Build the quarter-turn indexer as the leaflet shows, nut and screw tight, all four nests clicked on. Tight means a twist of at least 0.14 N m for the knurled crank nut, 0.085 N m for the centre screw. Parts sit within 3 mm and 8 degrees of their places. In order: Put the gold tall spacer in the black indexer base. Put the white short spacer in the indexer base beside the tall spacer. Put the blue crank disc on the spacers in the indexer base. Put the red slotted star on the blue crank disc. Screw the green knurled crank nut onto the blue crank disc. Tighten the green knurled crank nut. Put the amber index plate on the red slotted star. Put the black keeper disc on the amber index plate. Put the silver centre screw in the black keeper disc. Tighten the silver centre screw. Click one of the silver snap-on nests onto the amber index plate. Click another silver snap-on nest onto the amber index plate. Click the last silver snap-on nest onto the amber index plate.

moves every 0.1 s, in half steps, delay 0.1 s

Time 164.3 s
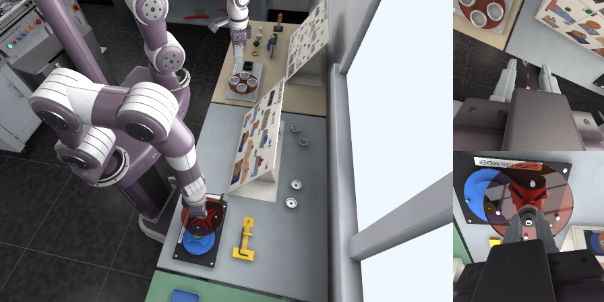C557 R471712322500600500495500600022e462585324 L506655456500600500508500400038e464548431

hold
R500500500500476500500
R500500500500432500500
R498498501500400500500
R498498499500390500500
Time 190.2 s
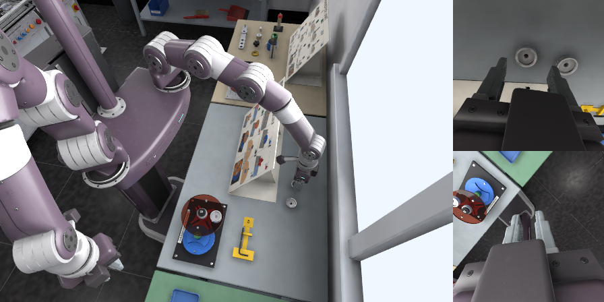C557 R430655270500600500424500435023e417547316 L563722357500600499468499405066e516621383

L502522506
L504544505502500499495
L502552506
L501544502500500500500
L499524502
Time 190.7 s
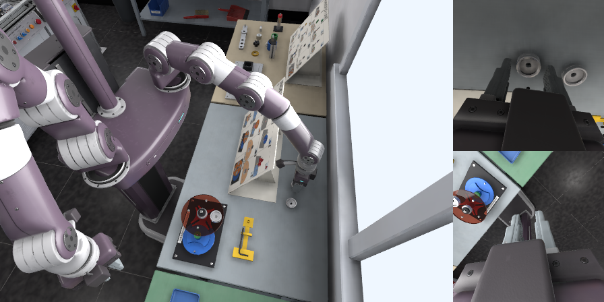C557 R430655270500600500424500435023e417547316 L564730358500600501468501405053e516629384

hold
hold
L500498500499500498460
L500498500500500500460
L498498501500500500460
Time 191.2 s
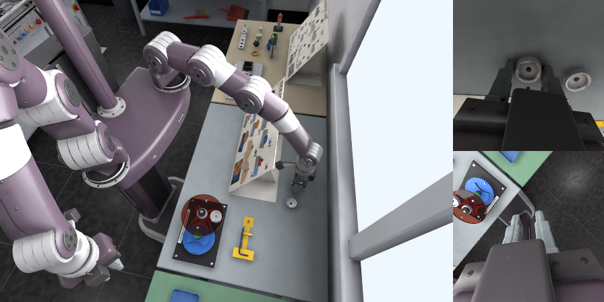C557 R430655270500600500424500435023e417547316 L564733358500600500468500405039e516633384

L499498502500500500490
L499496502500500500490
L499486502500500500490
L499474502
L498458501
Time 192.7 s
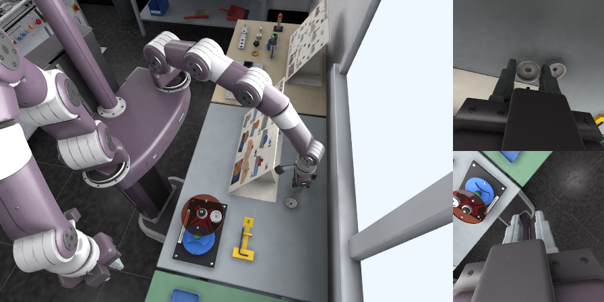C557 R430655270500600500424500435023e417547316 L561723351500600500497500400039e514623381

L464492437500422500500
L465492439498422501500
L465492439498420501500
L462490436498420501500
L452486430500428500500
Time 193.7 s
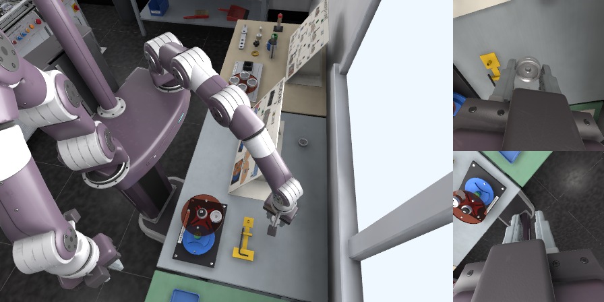C557 R430655269500600500424500435023e417547316 L534712316501600500574499433039e497617361

L455462494500578500500
L461466500501580502500
L464468504501580502500
L466468503500580500500
L466468505500580500500
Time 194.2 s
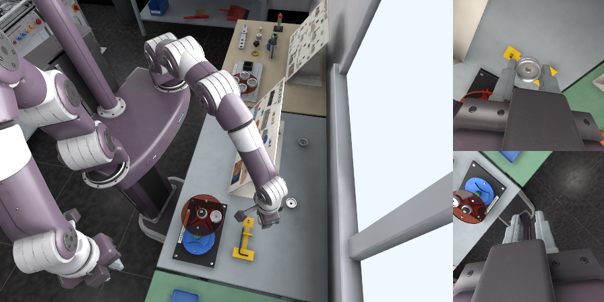C557 R430655270500600500424500435023e417547316 L524705314501600499518499402039e492607360

L466470505502580499500
L462472506502580499500
L459474503500578500500
L455478504501578502500
L449480504501578502500
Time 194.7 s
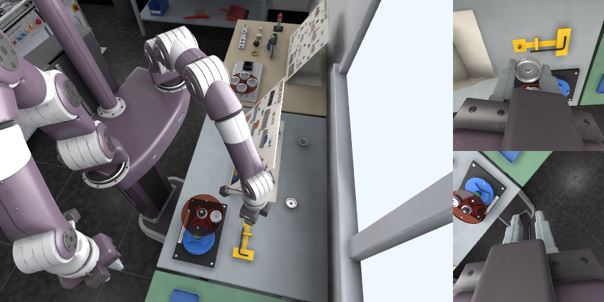C557 R430655270500600500424500435023e417547316 L515698314501600499448499414039e486597360

L440484502500580500500
L432492500500578500500
L416506498500570500500
L403520496500558500500
L398534491500540500500
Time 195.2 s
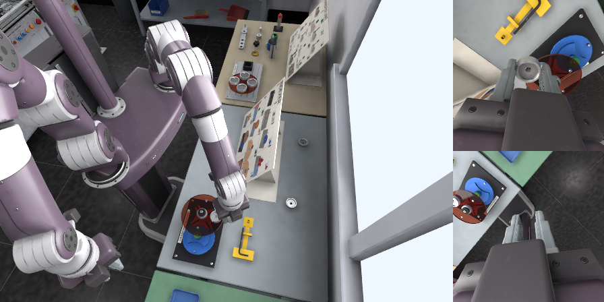C557 R430655270500600500424500435023e417547316 L497697314500600499406500466039e477591359

L398544491501524502500
L398550491501516502500
L407546493500512500500
L440528494498508501500
hold
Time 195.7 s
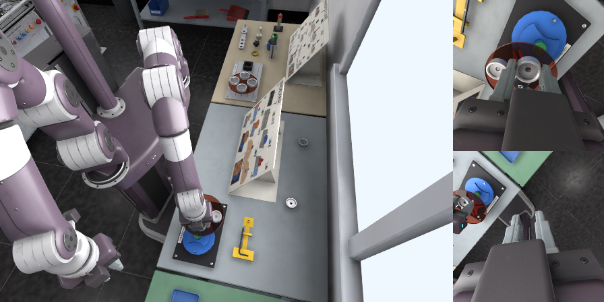C557 R430655269500600500424500435023e417547316 L471708311500600500401501487039e463596353

hold
hold
hold
L499512502
L497526503
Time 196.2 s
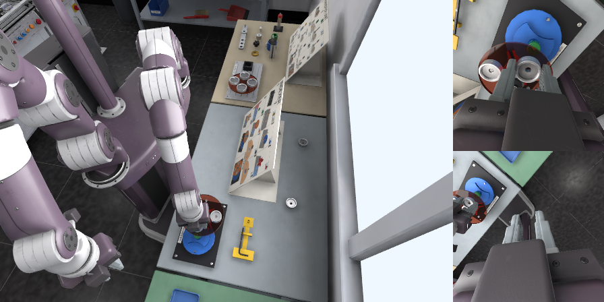C557 R430655270500600500424500435023e417547316 L471709310500600500401500487039e462597352

L499528502
L501522502
L501516502
L499514502
L499510502
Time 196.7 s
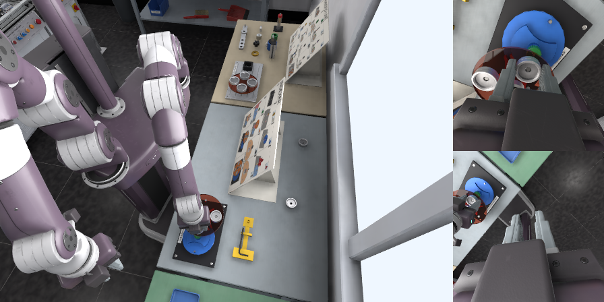C557 R430655270500600500424500435023e417547316 L470715310500600500401500487039e462602351

L499508502500500500500
hold
hold
L499506504500498500509
L499504504
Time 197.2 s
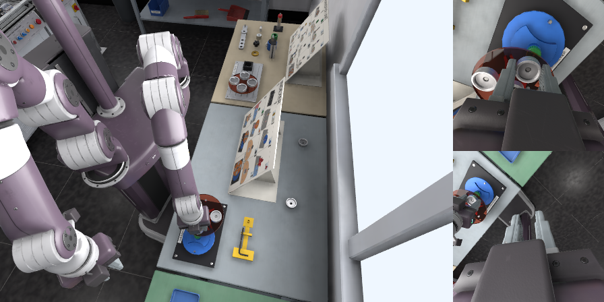C557 R429655270500600500424500435023e417547316 L470715310500600500401500487039e462602351

L499500502500500500509
L499496502
hold
L501494502
L501490502
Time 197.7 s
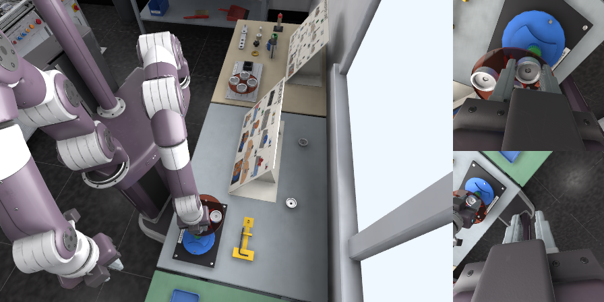C557 R430655270500600500424500435023e417547316 L470715310500600500401500487040e461602351

L499486502
L499486502
L499486502
hold
hold
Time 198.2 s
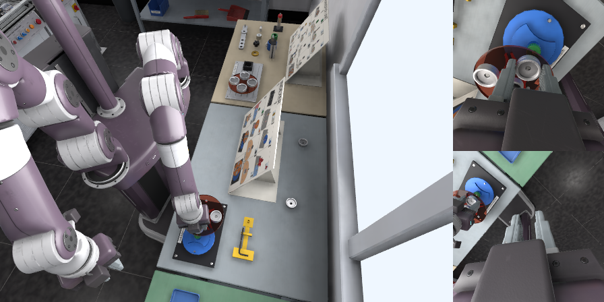C557 R430655270500600500424500435023e417547316 L470713310500600500401500486040e461600351

hold
L501498502500500500514
hold
hold
hold
hold
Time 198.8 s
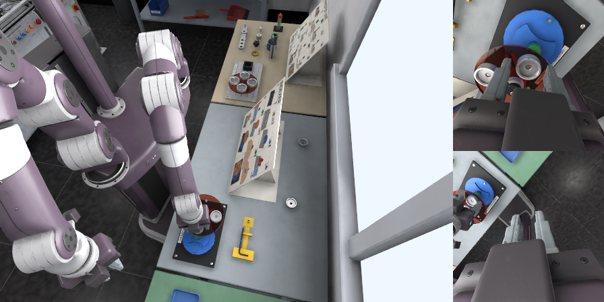C557 R430655270500600500424500435023e417547316 L470713310500600500401500486054e461600351

hold
L512458513
L526420526500498500506
L545410544
L557424557500496500508
L566430565
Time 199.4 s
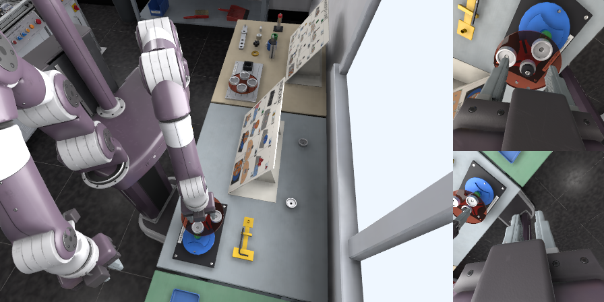C557 R430655270500600500424500435023e417547316 L479697318500600499401500485063e466585360

L568432566502496499503e537438550
Re501498496 L568434564502496499500e532438549
L568432564502496499500e529444552
L568434566504496499500
L568430566502496499500
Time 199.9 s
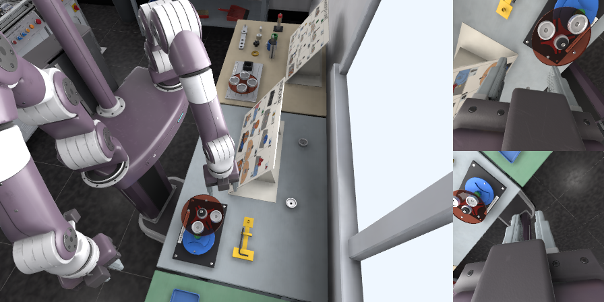C557 R430655270500600500424500435023e417547316 L494681333500600499402500482066e473572371

L568432566502496499500
L568432566502496499500
L568434566502496499500
L568434566502496499500
L568434566502496499500
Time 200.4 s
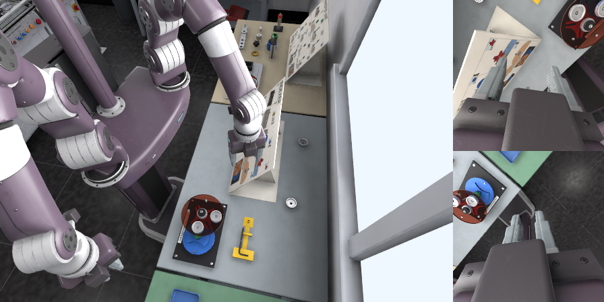C557 R430655270500600500424500435023e417547316 L512664349500600499402500478066e477561387

L571436568502492499500
L576448570504486499500
L580462573502478499500
L583484575502466499500
L585502576502458499500
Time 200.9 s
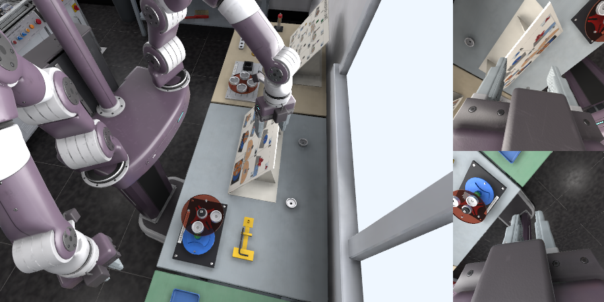C557 R430655270500600500424500435023e417547316 L531651367500600499406499465066e481557398

L585522574502450499500
L582538571502444499500
L579548567501440498500
L576554566501438498500
L576556566501440498500
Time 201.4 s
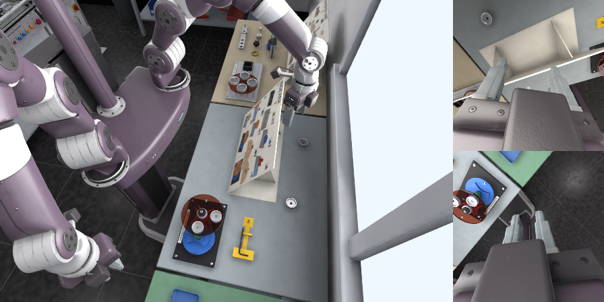C557 R430655270500600500424500435023e417547316 L552659385499600499433499425066e496564404

L576558564501442498500
L571564561501446498500
L564572557501454498500
L553584550499464498500
L545594544499476498500
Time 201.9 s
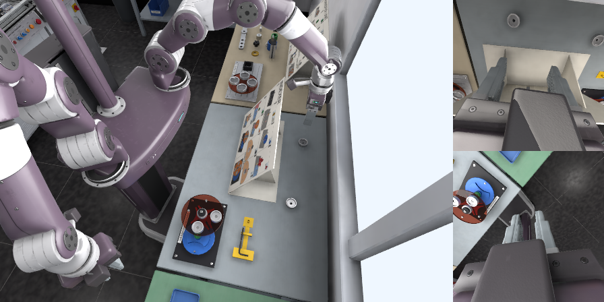C557 R430655270500600500424500435023e417547316 L571677400499600500475500403066e512580409

L534600534
L524606527501500498500
L514610521501510498500
L509612516501516498500
L506612515499518496500
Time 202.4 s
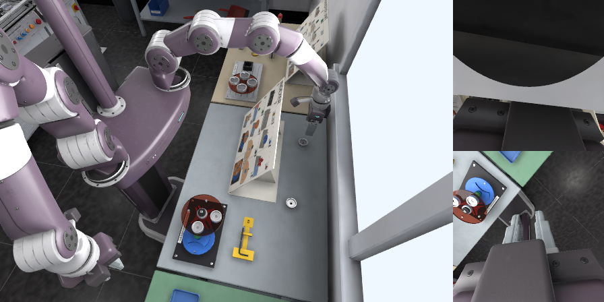C557 R430655270500600500424500435023e417547316 L578704408499600500477500403066e523603413

L504604513499516496500
L503568510499510498500
hold
hold
hold
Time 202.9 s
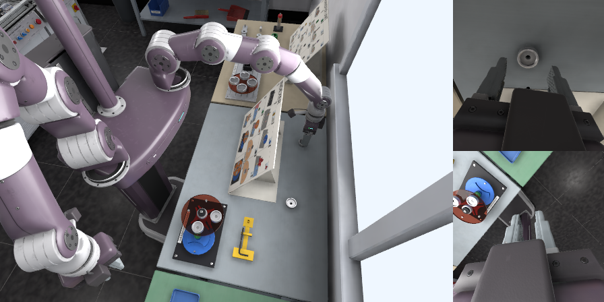C557 R430655270500600500424500435023e417547316 L579721410500600500468500405066e526621414

hold
L498500501
L498500499
hold
hold
